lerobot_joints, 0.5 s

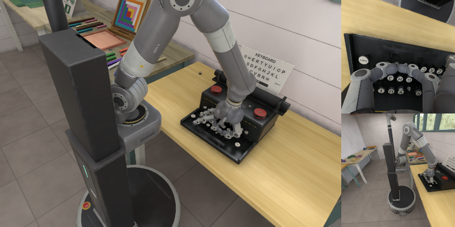R joints 62 20 25 129 -21 42 -143, 370 -241 57, -1 6 -100, -21 98 6, 0, tips 0 -13 157, 30 121 160, 0 8 159, -30 121 160. Torso joints 682. Base. Camera -283 -576 784, 52 53 -67, 74 -67 5
{"j1.pos": 62.1, "j2.pos": 20.1, "j3.pos": 25.0, "j4.pos": 128.8, "j5.pos": -21.3, "j6.pos": 41.9, "j7.pos": -142.5, "grip.pos": 0, "thumb_x.pos": 0.0, "thumb_y.pos": -12.9, "thumb_z.pos": 156.9, "index_x.pos": 30.3, "index_y.pos": 121.2, "index_z.pos": 159.8, "middle_x.pos": 0.0, "middle_y.pos": 8.0, "middle_z.pos": 159.3, "ring_x.pos": -30.3, "ring_y.pos": 121.3, "ring_z.pos": 159.6, "t1.pos": 682.4, "forward.pos": 0.0, "left.pos": 0.0, "turn_left.pos": 0.0}

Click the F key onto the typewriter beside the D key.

{"j1.pos": 62.3, "j2.pos": 19.3, "j3.pos": 25.4, "j4.pos": 128.9, "j5.pos": -21.0, "j6.pos": 42.7, "j7.pos": -142.9, "grip.pos": 0, "thumb_x.pos": 0.0, "thumb_y.pos": -14.8, "thumb_z.pos": 157.6, "index_x.pos": 30.3, "index_y.pos": 116.3, "index_z.pos": 163.9, "middle_x.pos": 0.0, "middle_y.pos": 9.3, "middle_z.pos": 159.5, "ring_x.pos": -30.3, "ring_y.pos": 116.7, "ring_z.pos": 163.5, "t1.pos": 682.8, "forward.pos": 0.0, "left.pos": 0.0, "turn_left.pos": 0.0}
